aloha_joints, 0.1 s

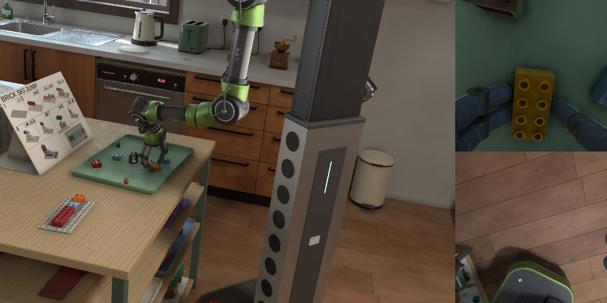R joints 67 4 89 40 -96 81, 307 -570 98, 4 -6 -100, -83 -56 0, 126, tips 0 -75 146, 12 74 147, -12 74 147. L joints 33 -5 86 37 -96 69, 382 340 26, 0 0 -100, 23 -97 0, 35, tips 0 27 146, 12 -26 147, -12 -26 147. Torso joints 771. Base. Camera -1173 1130 814, 75 -54 -38, -54 -83 12
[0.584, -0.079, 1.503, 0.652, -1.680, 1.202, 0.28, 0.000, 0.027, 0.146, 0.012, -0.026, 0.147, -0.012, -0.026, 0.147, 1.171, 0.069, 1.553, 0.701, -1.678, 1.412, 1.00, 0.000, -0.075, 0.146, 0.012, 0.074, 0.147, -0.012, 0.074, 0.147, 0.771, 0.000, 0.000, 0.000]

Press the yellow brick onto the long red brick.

[0.584, -0.079, 1.504, 0.652, -1.680, 1.202, 0.11, 0.000, 0.021, 0.146, 0.012, -0.020, 0.147, -0.012, -0.020, 0.147, 1.171, 0.069, 1.553, 0.701, -1.678, 1.412, 1.00, 0.000, -0.075, 0.146, 0.012, 0.074, 0.147, -0.012, 0.074, 0.147, 0.771, 0.000, 0.000, 0.000]
